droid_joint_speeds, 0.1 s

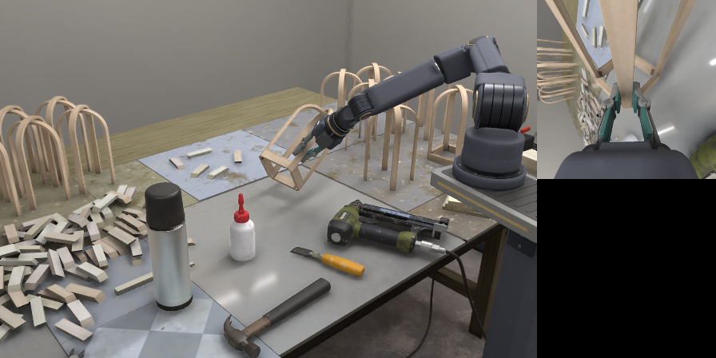R joints 46 84 67 114 37 -39 143, 623 106 151, 63 34 -70, -44 -59 -68, 16. Camera -546 820 736, 80 -42 -44, -47 -88 -1

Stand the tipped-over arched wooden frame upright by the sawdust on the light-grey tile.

[-0.31, 0.00, -0.08, 0.24, -0.46, -0.68, 0.05, 1.00]
